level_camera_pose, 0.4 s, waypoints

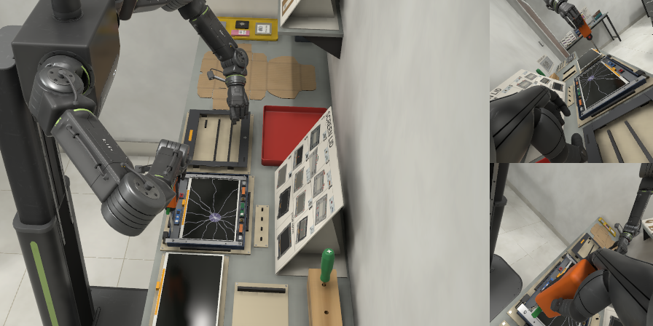R -175 1124 1262, -3 100 0, -8 0 100, 35, tips 19 14 104, 15 63 105, 2 60 105, -11 58 102, -23 57 92. L -15 1218 1668, -1 97 -26, -13 26 96, 18, tips 14 -18 91, 14 -60 91, 5 -37 62, -8 -34 56, -18 -33 50. Base. Camera 1340, 1 64 77, 100 -2 0
R456781566497600500492500600035t500500500i500500500m500500500r500500500l500500500 L496805667499597474487526596018t500500500i500500500m500500500r500500500l500500500 B500500500

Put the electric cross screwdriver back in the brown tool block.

R459781566497600500499500600020t499543481i502474491m502487495r501495499 L496804664500597475481524595018
